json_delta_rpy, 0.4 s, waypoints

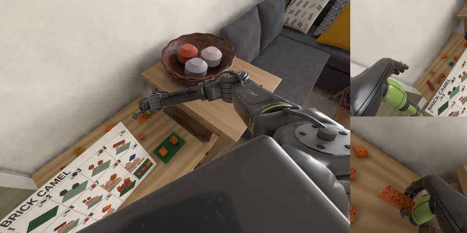R 534 -74 776, 1 2 -100, 96 26 2, 26, tips 15 25 124, 23 66 126, 6 66 126, -10 42 56, -22 41 51. L 266 333 1215, 0 0 -100, -100 0 0, 96, tips 15 12 123, 21 -106 124, 4 -106 125, -13 -107 122, -28 -104 102. Base. Head -26 58. Camera 84 -29 1424, 48 -23 -85, -44 -90 0

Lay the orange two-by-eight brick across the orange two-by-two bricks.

{"right": {"position": {"x": -155.6, "y": -35.3, "z": 23.5}, "rotation": {"roll": 0.1, "pitch": 0.5, "yaw": 6.1}, "grip": 0.12, "thumb": {"thumb_x": 2.9, "thumb_y": 29.7, "thumb_z": -10.8}, "index": {"index_x": -2.0, "index_y": -16.1, "index_z": -5.1}, "middle": {"middle_x": -0.5, "middle_y": -15.0, "middle_z": -6.1}, "ring": {"ring_x": -0.4, "ring_y": -0.4, "ring_z": 0.5}, "little": {"little_x": 0.7, "little_y": -0.7, "little_z": 0.5}}, "left": {"position": {"x": 0.4, "y": 0.7, "z": -0.2}}, "base": {"forward": -0.2, "left": 0.1, "turn_left": 0.0}}
